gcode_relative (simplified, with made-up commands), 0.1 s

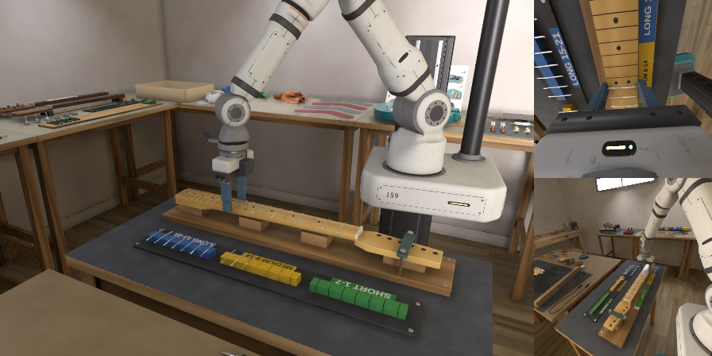R 370 -397 65, 0 0 -100, -99 13 0, 54. Base. Camera 1168 -18 456, -88 -32 -35, -35 94 0

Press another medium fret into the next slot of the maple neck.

G91 G1 X-0.4 Y-0.9 Z1.5 A0.0 B0.0 C0.0 S43.9
